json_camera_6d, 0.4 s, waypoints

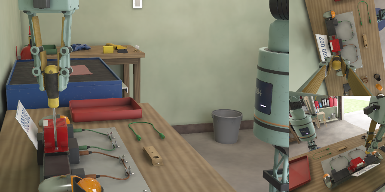R -218 -39 1007, -1 97 24, 99 3 -11, 32. Camera 434, 0 -97 -23
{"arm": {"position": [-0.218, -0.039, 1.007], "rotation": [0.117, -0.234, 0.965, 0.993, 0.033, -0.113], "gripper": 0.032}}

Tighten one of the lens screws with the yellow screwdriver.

{"arm": {"position": [-0.217, -0.032, 1.008], "rotation": [-0.330, -0.224, 0.917, 0.944, -0.071, 0.322], "gripper": 0.000}}
